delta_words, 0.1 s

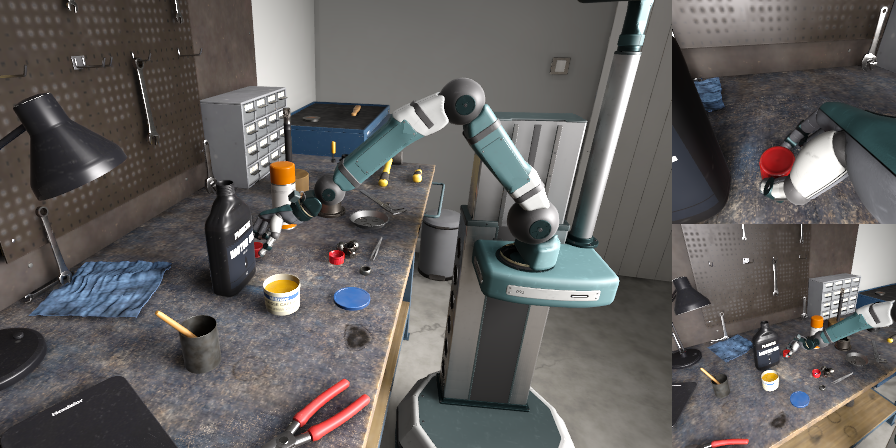R -200 513 980, -47 75 -47, -70 0 71, 22, tips 15 21 125, 15 73 125, 6 44 66. Camera 1400, 0 42 91, 100 0 0

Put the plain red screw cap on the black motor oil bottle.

R up 9 tipaway 0 close 15t500511498i501489498m500500498
